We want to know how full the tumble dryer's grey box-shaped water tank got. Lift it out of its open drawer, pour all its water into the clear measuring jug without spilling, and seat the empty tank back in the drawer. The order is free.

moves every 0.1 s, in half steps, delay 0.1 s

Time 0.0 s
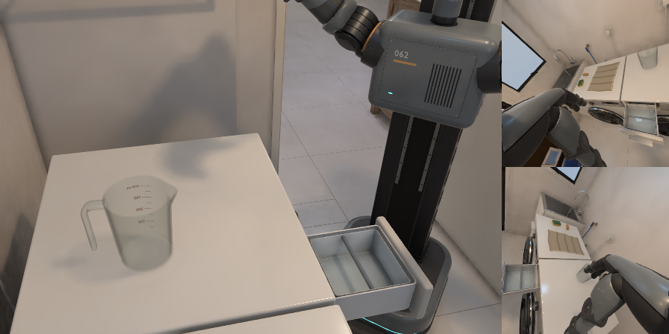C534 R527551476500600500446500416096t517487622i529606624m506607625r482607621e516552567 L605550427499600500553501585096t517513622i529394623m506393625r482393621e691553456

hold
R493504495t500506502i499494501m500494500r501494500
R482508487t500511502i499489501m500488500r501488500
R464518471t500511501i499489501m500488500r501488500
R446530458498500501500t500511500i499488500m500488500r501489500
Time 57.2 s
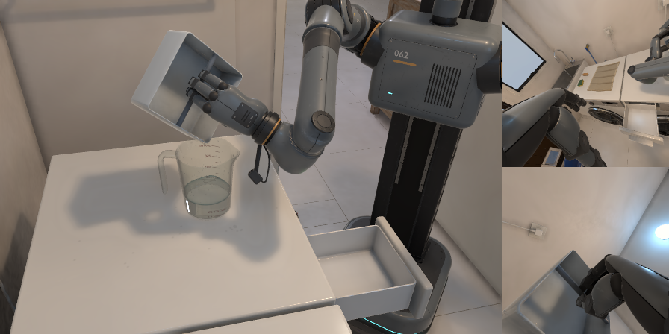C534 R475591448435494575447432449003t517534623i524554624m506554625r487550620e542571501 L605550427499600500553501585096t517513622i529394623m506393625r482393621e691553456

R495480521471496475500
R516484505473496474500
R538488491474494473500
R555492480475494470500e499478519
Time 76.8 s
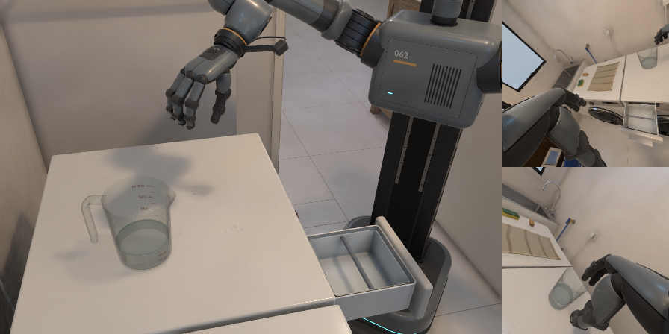C534 R479601440480595477438470428058t517509623i527584625m506584624r484584621e507566559 L605550427499600500553501585096t517513622i529394623m506393625r482393621e691553456

hold
R502500499502498499500
hold
R500500500
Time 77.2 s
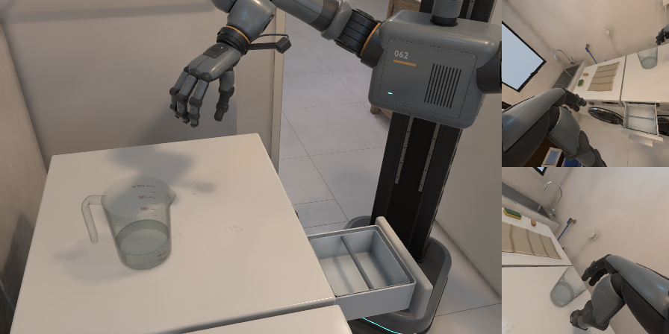C534 R479601441481596478438470427058t517509623i527584625m506584624r484584621e507566560 L605550427499600500553501585096t517513622i529394623m506393625r482393621e691553456

hold
hold
R500502500
hold
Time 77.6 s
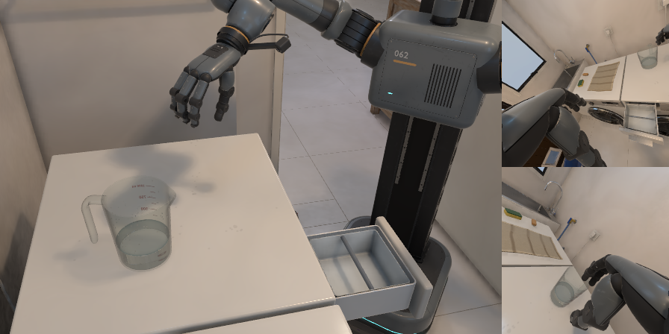C534 R479601441481596478438471427058t517509623i527584625m506584624r484584621e507566560 L605550427499600500553501585096t517513622i529394623m506393625r482393621e691553456

hold
R500500500
hold
hold
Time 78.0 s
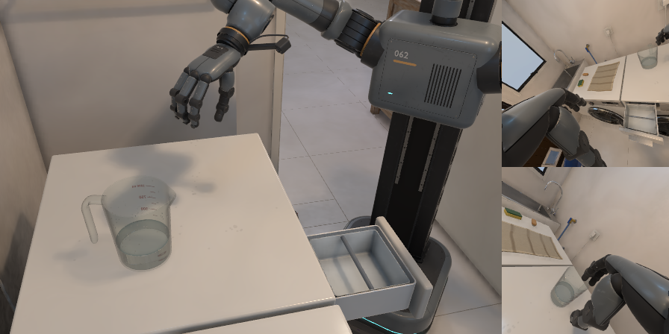C534 R479601441481596478439471427058t517509623i527584625m506584624r484584621e507566560 L605550427499600500553501585096t517513622i529394623m506393625r482393621e691553456

hold
hold
hold
hold
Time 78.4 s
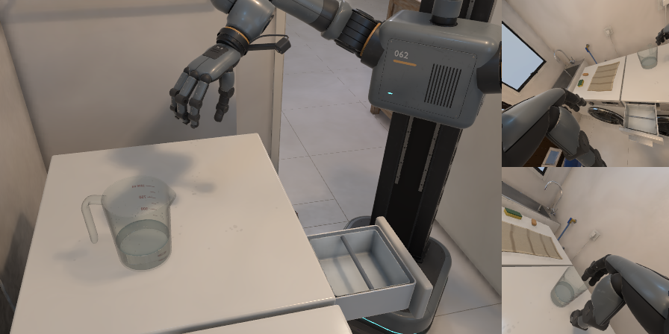C534 R479601441481596478438471427058t517509623i527584625m506584624r484584621e507566560 L605550427499600500553501585096t517513622i529394623m506393625r482393621e691553456

hold
hold
hold
hold
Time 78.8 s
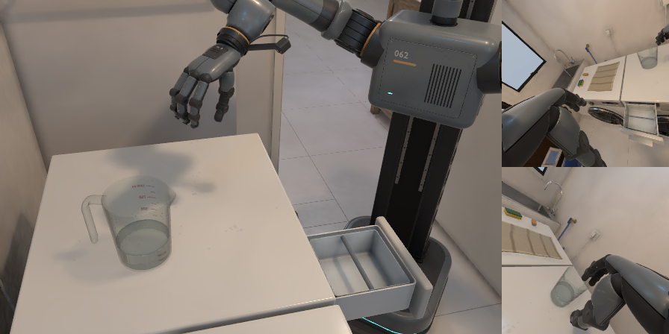C534 R479601441481596478438471427058t517509623i527584625m506584624r484584621e507566560 L605550427499600500553501585096t517513622i529394623m506393625r482393621e691553456

hold
hold
hold
hold
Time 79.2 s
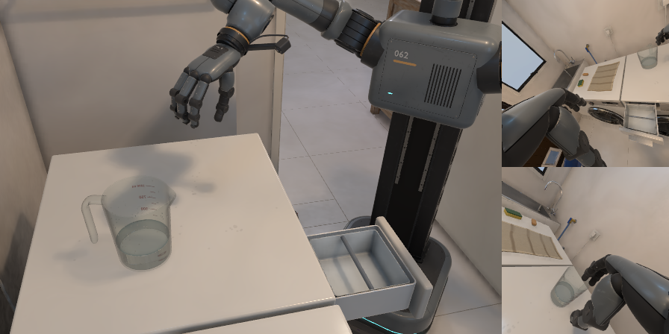C534 R479601441481596478438471427058t517509623i527584625m506584624r484584621e507566560 L605550427499600500553501585096t517513622i529394623m506393625r482393621e691553456

done
